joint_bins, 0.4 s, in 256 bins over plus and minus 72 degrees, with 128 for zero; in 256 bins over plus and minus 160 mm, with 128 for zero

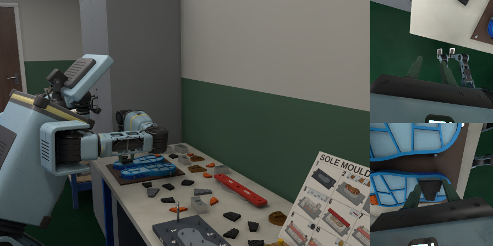R joints 117 18 -81 105 89 -98 3, 441 -22 48, -1 1 -100, -100 9 1, 53. L joints 136 62 -85 134 108 -98 -123, 362 250 124, 0 0 -100, -28 -96 0, 44. Torso joints 355. Base. Camera -440 -1464 584, 64 74 -21, 75 -66 -1

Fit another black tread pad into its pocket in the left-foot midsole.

128 129 128 128 128 128 127 111 128 128 128 128 128 128 128 101 128 128 128 128
